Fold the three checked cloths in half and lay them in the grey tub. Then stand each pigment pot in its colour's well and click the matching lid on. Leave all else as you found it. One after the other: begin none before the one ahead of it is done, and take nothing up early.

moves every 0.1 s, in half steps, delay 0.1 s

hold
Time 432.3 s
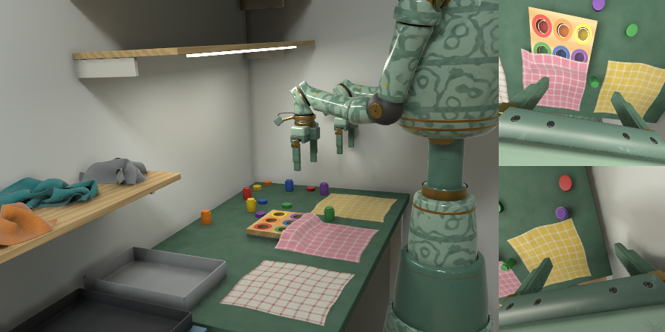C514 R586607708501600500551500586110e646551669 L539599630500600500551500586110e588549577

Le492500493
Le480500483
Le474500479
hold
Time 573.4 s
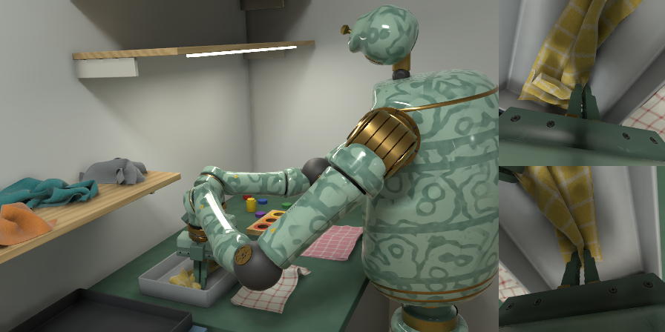C514 R472647563502600498418502558009e542592575 L463646528490600502598510482004e499604463

R505504497 L496504500501500502500
R505506497 L496504500
hold
R504504498
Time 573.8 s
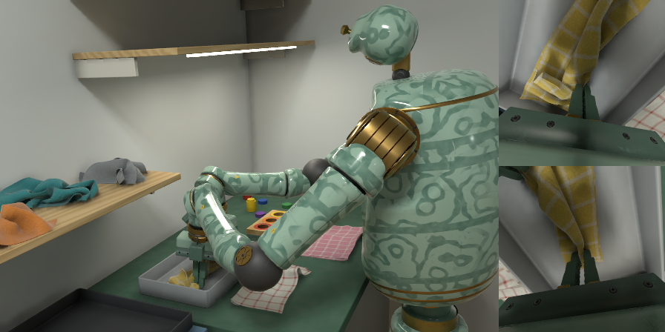C514 R472647562502600498418503558009e543592575 L462646528488599503598512482002e499604463

hold
hold
R502500499 L500500500499502498500
R504494500500498500500 L502494499499504498500
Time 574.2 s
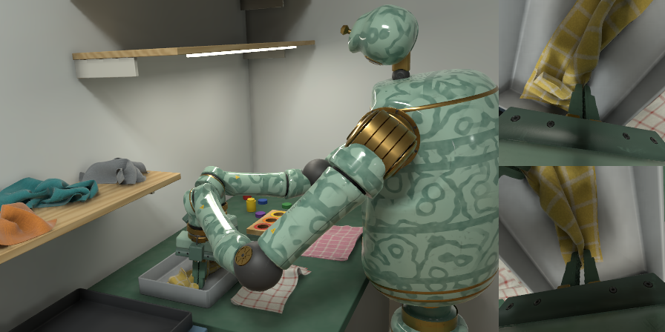C514 R473647562502600498418503558009e543593575 L461646528488599503598512482002e499604463

R508484498501496502500 L504484498498508496500
R512474496501494502500 L504472496496510493500
R512468496503492501500e504504521 L505466497497512490500
R510468497503492501500 L504466498497514490500
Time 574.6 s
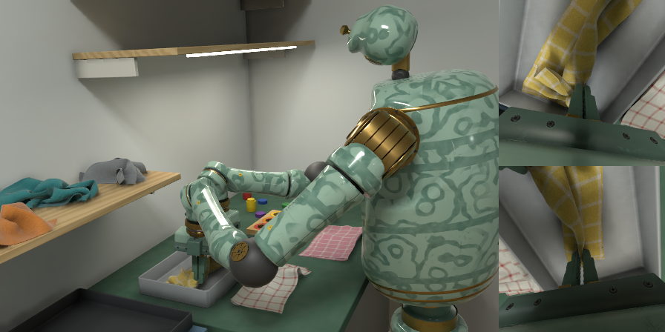C514 R474642562501600499416501555007e544595577 L462642528492600502597508476002e498602463

R511468499500492500500 L503468496498512492500
R510468497500492500500 L504470496498512492500e488486504
R508476498 L505478497497508495500
R506486499500498500500 L504486498498506496500
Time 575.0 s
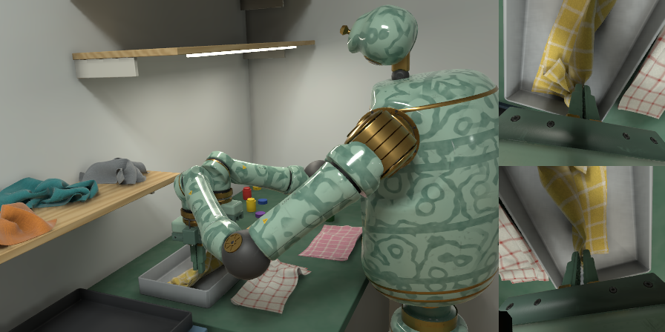C514 R476636561500600500413500550007e544595581 L463635527498600501594502467002e494598464

R503494501500498500500
hold
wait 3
L501500502
hold
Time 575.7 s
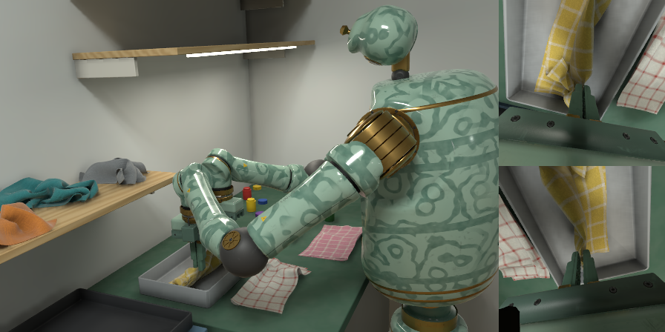C514 R477634561500600500413500549007e544595582 L463634527499600500594501465002e494597464

hold
hold
R504494498501500502500 L504494498
R506488499502498504500 L504486498501502502500
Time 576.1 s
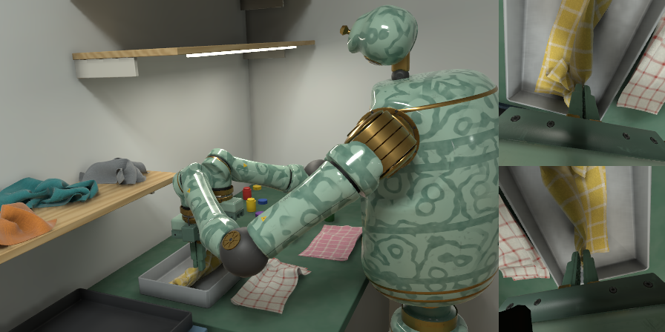C514 R477634561500600500413500549007e544595582 L463634527500600500594500465002e494597464

R511478499502496504500 L505474497502504504500
R515468499503496505500 L506466495503506505500
R515462499504494507500 L508462494504508507500
R517462498504494507500 L508462494504508507500
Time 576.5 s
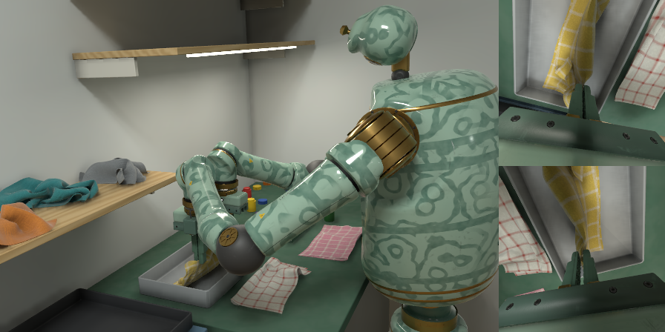C514 R479629561496600502412495547007e545596585 L464628526496600502592505462002e492595462

R517462498504494507500 L510462493502508508500
R518462495504494507500 L512462492502506508500
R521464496504498509500 L513462491504504509500
R522466495504500509500 L515464490504502509500
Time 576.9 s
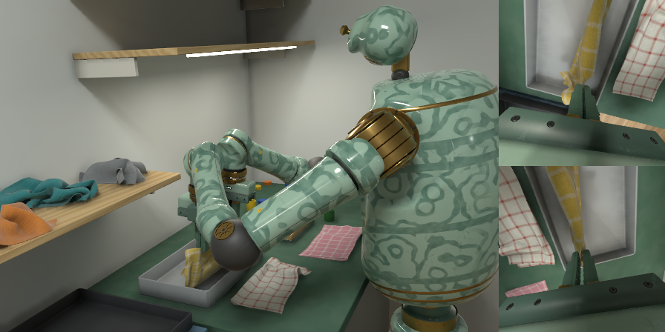C514 R482620560489599505410488543007e545595591 L466620525489599505590512458002e490590457

R523468493504500509500 L517466489504500509500e497488481
R520470495504500507500 L515470490504500507500e500490482
R516478496503500505500 L512478492503500505500e498490487
R510486497 L508484494502500504500
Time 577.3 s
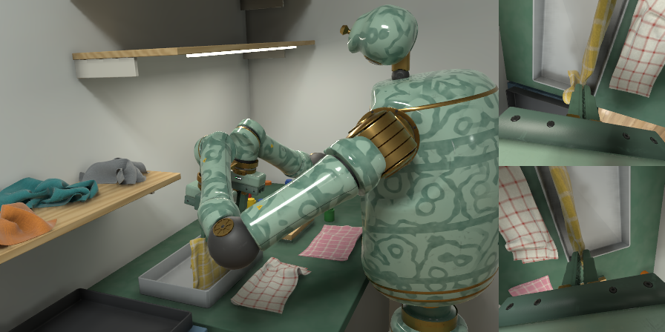C514 R486614559483598508411481542007e545593596 L469614523483598508589519458002e490587453

hold
R502496499500500500500
hold
L503498501501500502500
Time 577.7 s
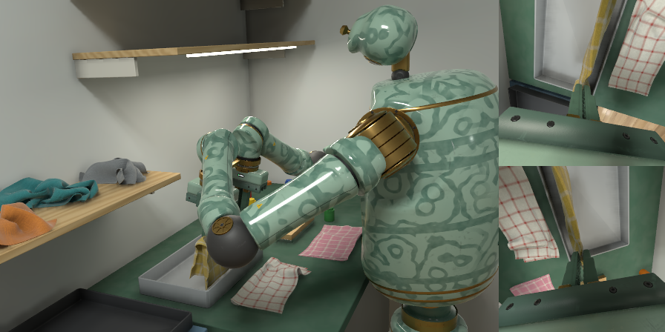C514 R488612559481598508412479542007e545592598 L470612522482598509588520458002e489586452

R501500502
L500500500
hold
hold
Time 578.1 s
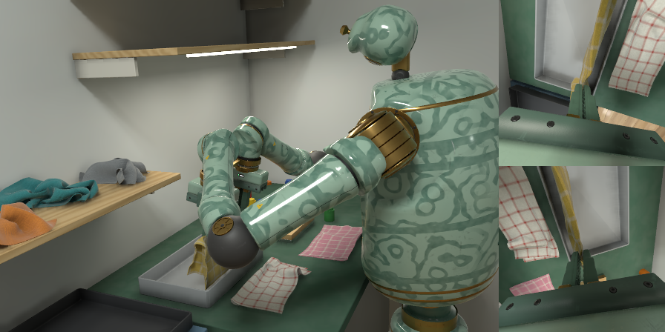C514 R488612559481598508412479542007e545592598 L470612522481598509588521458002e489586452

hold
hold
hold
hold
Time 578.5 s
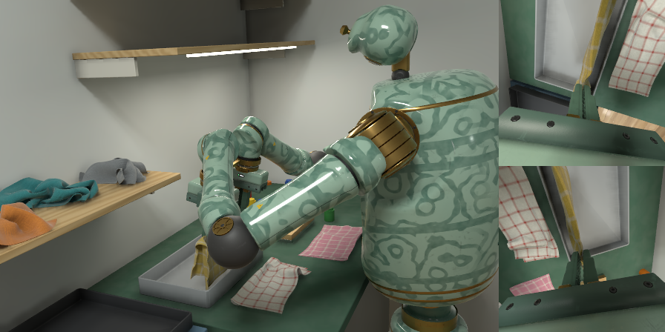C514 R488612559481598508412479542007e545592598 L470612522481598509588521458002e489586452

hold
hold
hold
hold
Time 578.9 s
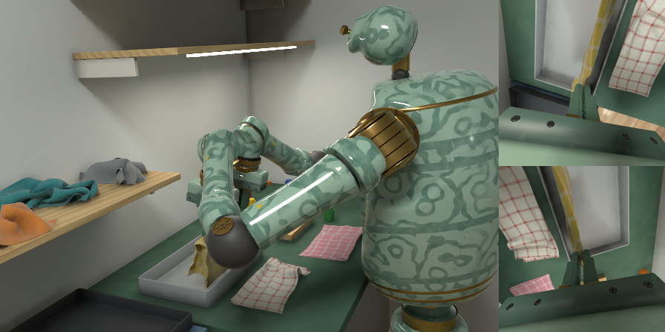C514 R488612559481598508412479542007e545592598 L470612522481598509588521458002e489586452

hold
hold
hold
hold
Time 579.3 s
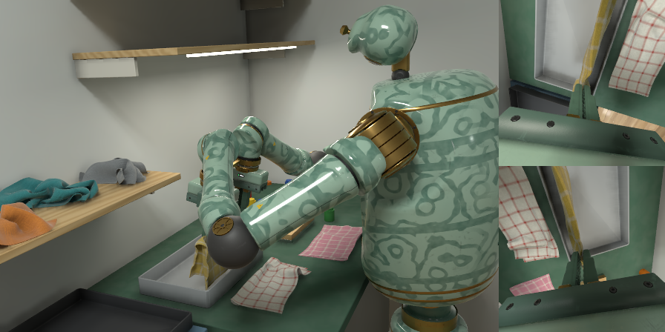C514 R488612559481598508412479542007e545592598 L470612522481598509588521458002e489586452

hold
R508496498501500502500 L508496498
R517494498 L515494495501500502500
R530490496502500504500 L529490490502500504500
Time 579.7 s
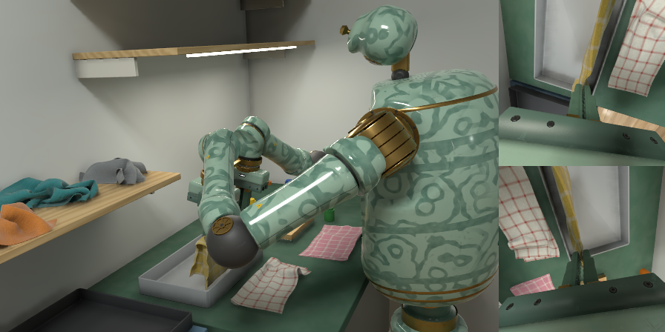C514 R488612559481598509412479542007e545592598 L471612522481598509588521458002e489586451

R542488495502500504500 L540488486502500504500
R549490491504500503500 L546490484502500504500
R549496486 L546494481
R548502485501500502500 L544500480499500503500e504496482
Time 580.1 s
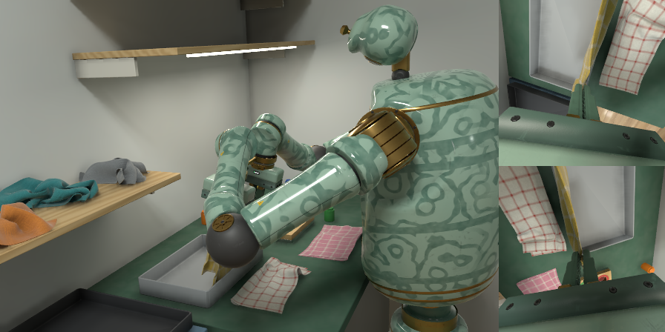C514 R498610557478597511412475541007e546590604 L480610519478597511588525458002e489584447

R544508485 L539508480
R530516489 L529516486
R514522493 L513522491500500500500
R496524502502500499500 L496524500
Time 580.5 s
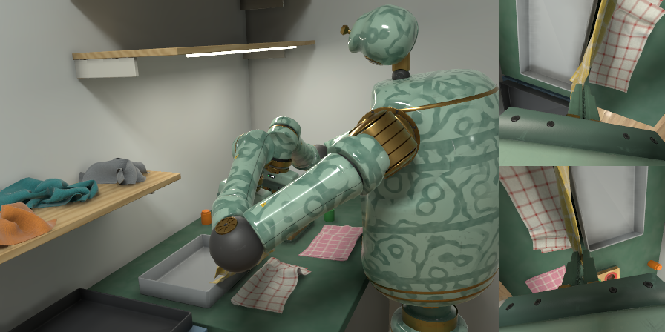C514 R505613554477597511413474541007e547590607 L487612516477597511587526459002e491584443

R482520509 L479520508501500502500
R473516513501500502500 L471516514
R468510516 L467510514
R466508517e503504496 L465508515499500503500e505520518
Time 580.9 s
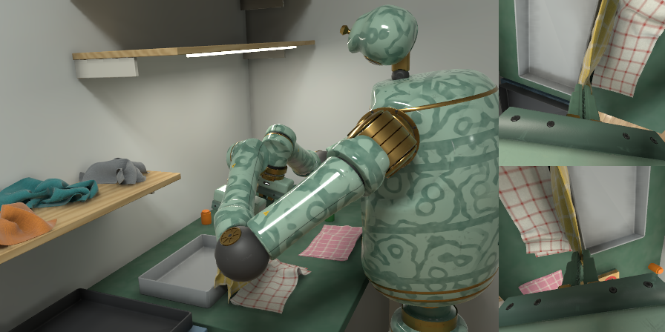C514 R501617556476596511413474541007e549594606 L483616518477597512587526459002e493589444

R465508515501500502500 L465508515500500504500
R465510515502502504500 L465512515
R468512516503500505500 L467516514503500505500
R470516515503500505500 L467518514503500505500
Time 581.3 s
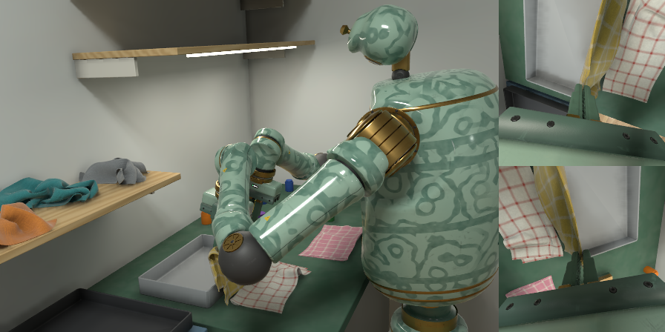C514 R494619559475596512413472541007e550595604 L475619521475596512587527459002e494593448

R470520515501500506500 L470518515503500505500
R470522515501500506500 L470520515504500507500
R469520513503500505500e511524477 L469520513502500508500e515528517
R469520513503500505500e509524473 L469522513501500506500
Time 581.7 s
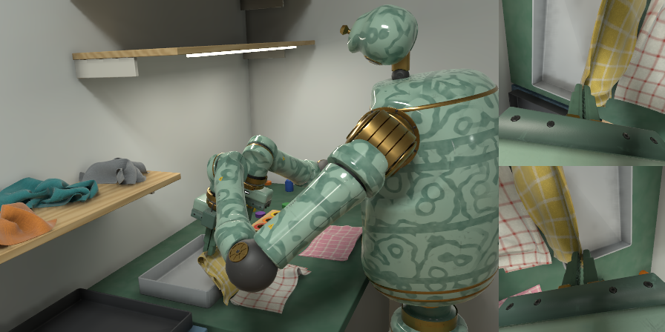C514 R487624563472595513414469541007e552600601 L469623525472595514586531459002e497598451

R471522513503500505500e512524471 L471524514503500505500
R473522513503500505500e513524469 L472522512503500505500
R473524513503500505500 L474524511503500505500
R473526513503500505500 L474526511501500506500
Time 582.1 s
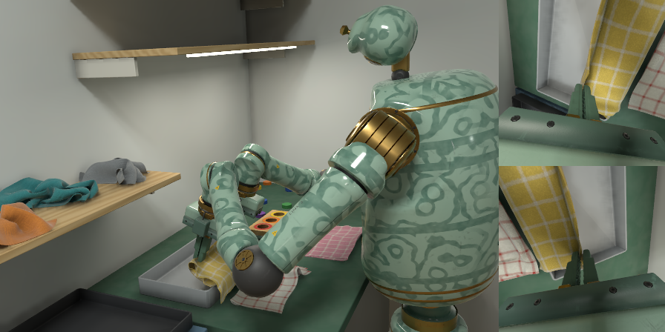C514 R481629566469594514415466540007e554605594 L462628527469594515585535460002e499602455

R475526513503500505500 L473526513501500506500
R475524513503500505500 L473526513
R474526511 L475526513502500504500
R473526513502500504500 L475524513503500505500
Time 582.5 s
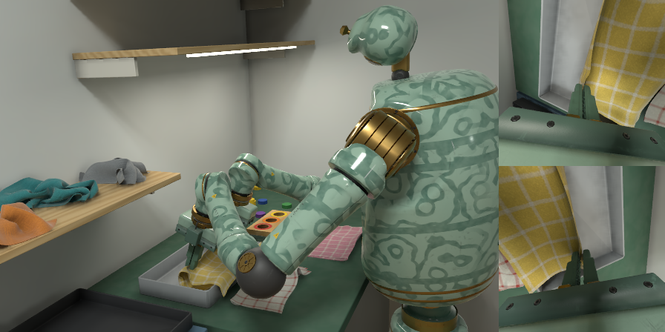C514 R475635568466593516416463539007e555607589 L456634530466593516584537460002e501604457

R473524513503500505500 L472524512503500505500
R473522513503500505500 L472524512503500505500
R471522514503502505500e497498490 L473522513503500505500
R471522513501500506500e494494492 L473522513503500505500
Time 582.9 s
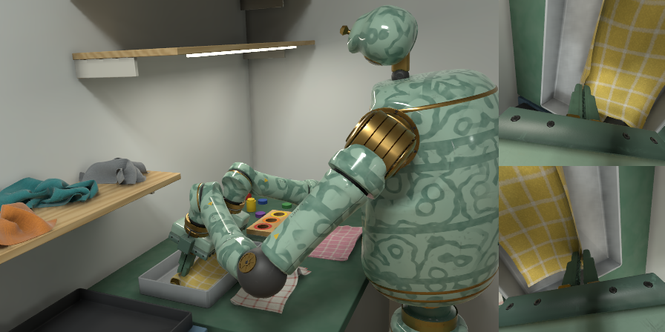C514 R469640571464592517417460539007e555608586 L451640533464592517583540461002e501605460

R473518513500500504500 L472518512
R482512509 L479512508
R489508505 L487506506
R495502503 L495502503
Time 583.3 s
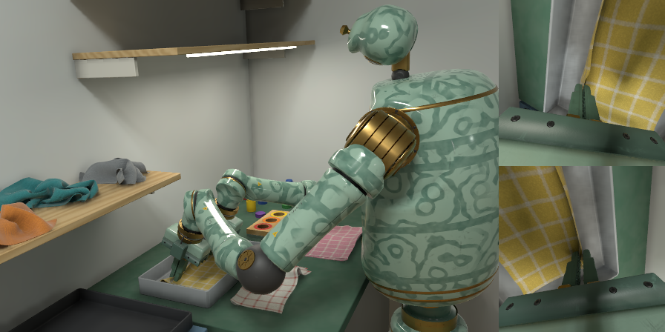C514 R464644573462591518418458539007e554606584 L446644535462591518582542461002e501605463

hold
hold
R506492499 L505492497
R513484495499500498500 L513484494499500498500
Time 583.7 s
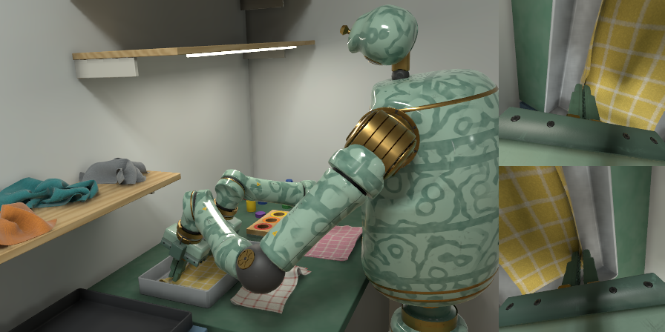C514 R464644574462591518418458539007e553606583 L445644536462591518582542461002e501605463

R522472491498500496500 L522472491498500496500
R529460487499500494500 L529460487497500495500
R536454486499500494500 L535454485496500493500
R539452485496500493500 L537452484496500493500
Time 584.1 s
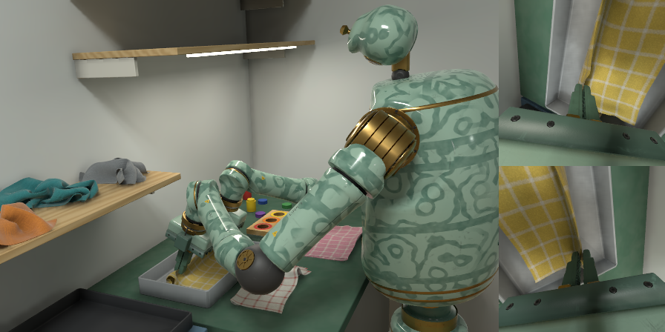C514 R468639572464592517417460539007e554606586 L449638534464592517583540461002e500605461

R538452483496500493500e496494515 L538452483496500493500
R538454483497500495500 L538452483495500494500
R538454481497500495500 L538452481496500496500
R538452483498500492500 L538452481497500495500
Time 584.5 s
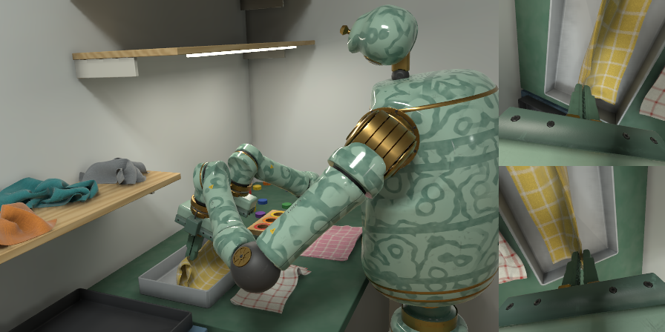C514 R477627568468593515416464540007e554605590 L459626530468594515585535460002e498602458

R540454482498500492500 L539454480496500493500
R542456481498500492500 L542454481496500493500
R545458482496500493500 L544458480496500493500
R546462481496502493500 L545462478496500493500
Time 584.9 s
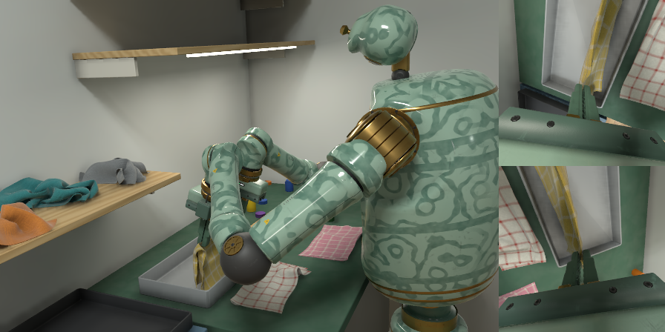C514 R486617564472595513414469540007e550600596 L467616526472595513586531459002e494596454

R547466478496500493500 L546466477496500493500
R549472478498500492500 L550472475496500493500e485462479
R554484478 L552484474e493474477
R555496479 L553496476e499482476
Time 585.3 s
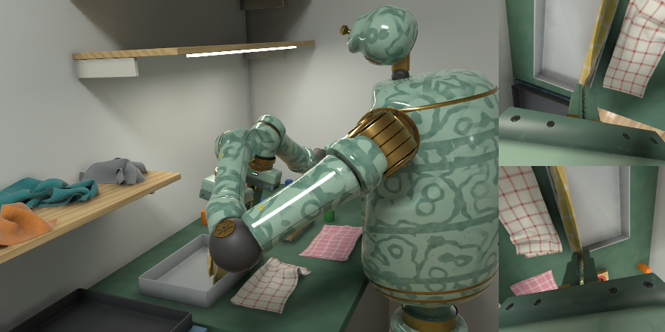C514 R496610559475596512413473541007e547592604 L478610520476596512587527459002e490587449

R548506480 L546504477e504492478
R538512483 L539512480e509502482
R521520492 L520522490
R503526501 L500526500
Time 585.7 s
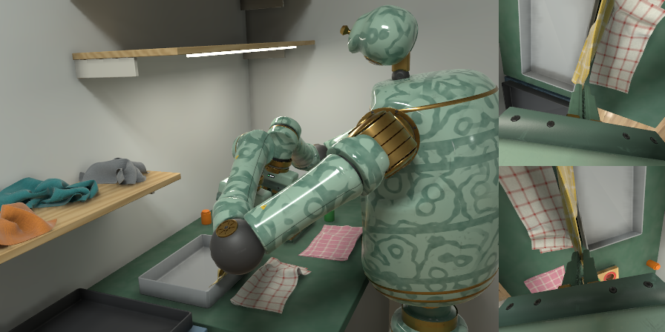C514 R505612554476596511413473541007e547590607 L487612516476596512587527458002e491585444

R484526508499500498500 L484526508499500498500
R473522513 L475522513
R468520516499500498500 L467520514
R464518518e504510491 L463518516499500498500
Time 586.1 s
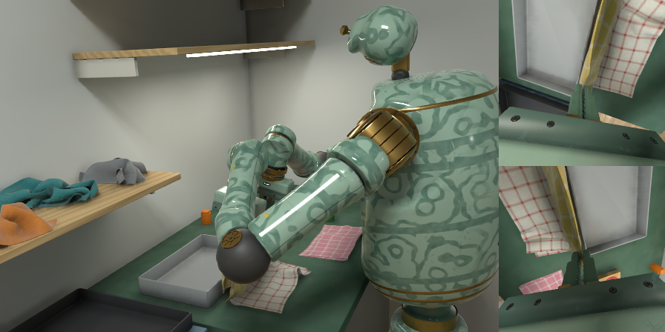C514 R502617556477597511413475541007e550595606 L484617518477597511587525458002e494590445

R465518515499500498500 L465518515
R465520515 L466520517e510526524
R468524516500500500500 L468524516498500501500e511528526
R471526514500500500500 L471528514497500499500e512524523
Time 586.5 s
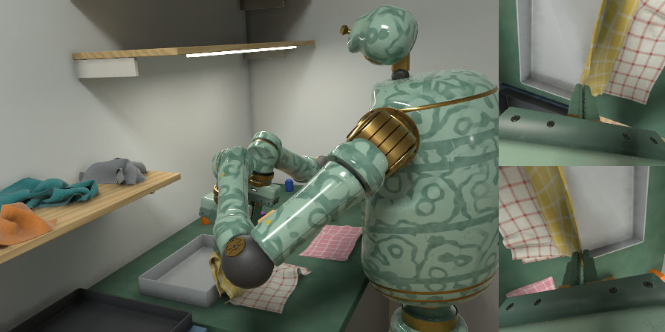C514 R494623560479597510412477542007e551597603 L475622522479597511588524458002e495595449

R471528513499500498500e510524470 L471530513499500498500e511522521
R471530513499500498500 L472532512e513522521
R473530513 L472530512499500498500e511522521
R473530513500500500500e509520464 L473530513
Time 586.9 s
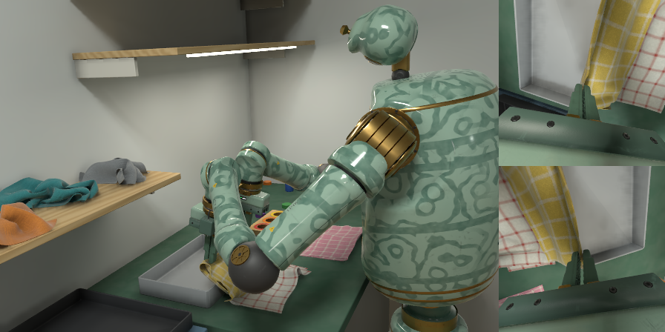C514 R487629563481598509412479542007e553602598 L469629525481598510588521458002e498600454

R473532513499500498500e509522455 L475532513499500498500
R474532511499500498500e505518457 L475534513499500498500
R474534511499500498500 L477536512
R477534512499500498500 L477534512497500499500
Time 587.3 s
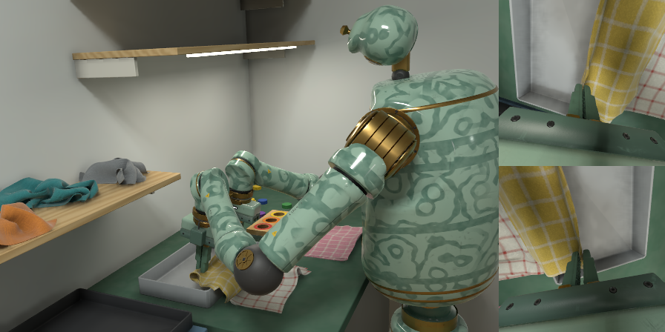C514 R482637565483598508411481542007e554606590 L463636527483598508589519458002e500604459

R479532511 L477530512
R479530511500500500500 L479528511500500500500
R484522508 L484522508
R489512505 L489514505500500500500
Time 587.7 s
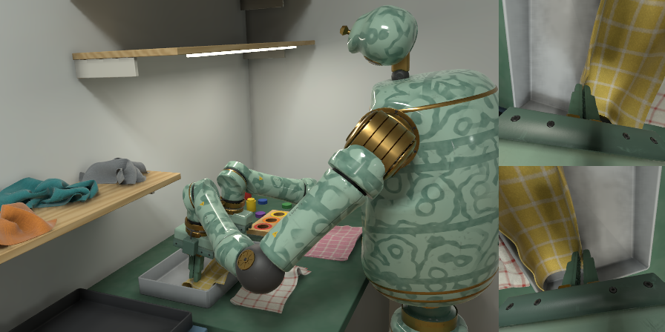C514 R477644568485599507411483542007e553606584 L459643530484598507589517458002e500605463

R495504503 L495506503
R498500501
hold
hold
L500498500500500500510
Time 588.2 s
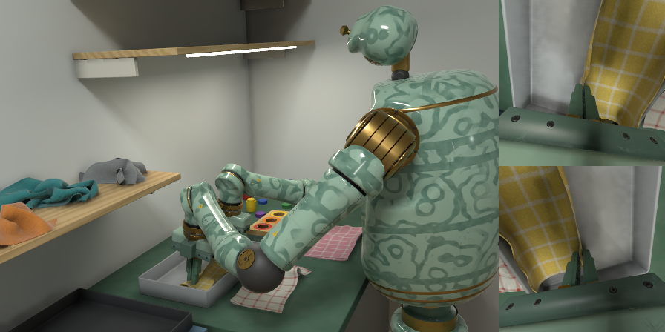C514 R476645568484598507411483542007e553606583 L457644530484598508589518458002e501605465

L498498501500500500516
L496498502
L496496502500500500507
hold
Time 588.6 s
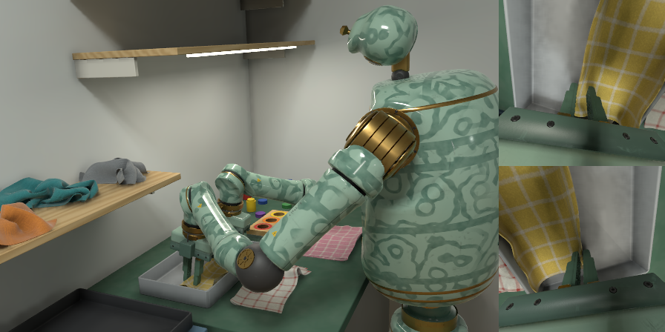C514 R476645568484598508411482542007e553606583 L457644530484598508589518458018e500605465

L498498501
L498498501
hold
hold
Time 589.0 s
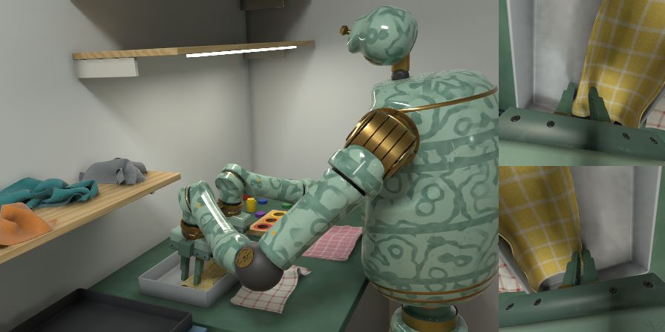C514 R476645568484598508411482542007e553606583 L456644531484598508589517458025e500605465

L504492498498500496503
L504486496497500495512
L507476492495500489500
L510470488493500486503
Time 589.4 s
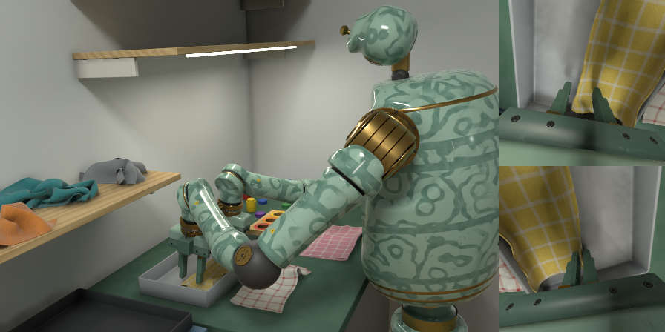C514 R476645568484598508411482542007e553606583 L457642530486599507589515457037e499604466

L508474489495500489500
L505484493496500493500
L503490496497500495500
hold
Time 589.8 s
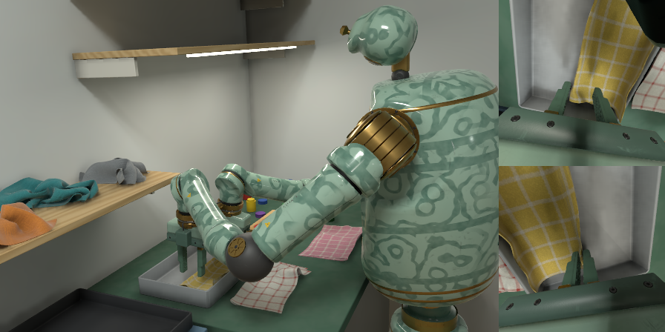C514 R476645568484598508411482542007e553606583 L458637528494600502590506457040e496600466

hold
hold
L499508498
L496518500499500498497
